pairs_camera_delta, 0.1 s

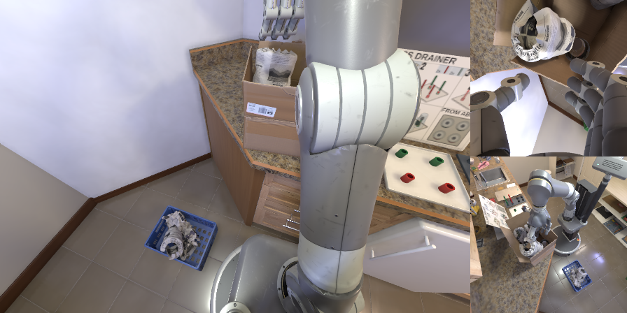R 93 -342 443, -4 40 92, 14 91 -39, 60, tips 0 -43 176, 30 41 178, 0 40 178, -30 41 178. Base. Camera 1460, 0 -59 -80

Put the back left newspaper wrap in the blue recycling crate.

position x=+4 y=-1 z=+6 rotation rx=-0.9 ry=+0.1 rz=-0.1 grip=+1 thumb thumb_x=+0 thumb_y=+0 thumb_z=+0 index index_x=+0 index_y=+0 index_z=+0 middle middle_x=+0 middle_y=+1 middle_z=+0 ring ring_x=+0 ring_y=+0 ring_z=+0 | base forward=+0 left=+0 turn_left=+0.0
